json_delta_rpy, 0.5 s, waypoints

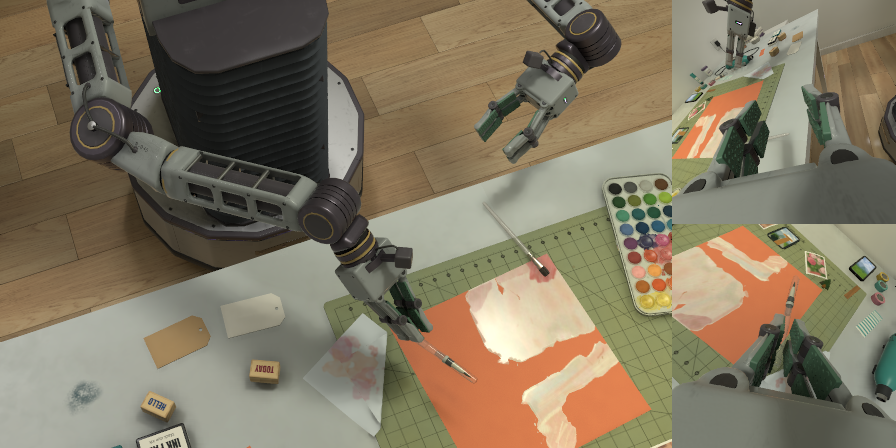R 834 53 118, 66 33 -68, 49 -87 6, 11. L 572 324 120, 36 -86 -37, -93 -32 -15, 56. Camera 1353 -262 1551, -45 17 -88, 35 94 0

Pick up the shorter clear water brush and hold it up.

{"right": {"position": {"x": -65.3, "y": 11.8, "z": 28.3}, "rotation": {"roll": -5.7, "pitch": -4.0, "yaw": 35.6}, "grip": 0.00}, "left": {"position": {"x": 85.0, "y": -62.7, "z": 60.9}, "rotation": {"roll": 24.6, "pitch": 1.7, "yaw": -6.4}}}
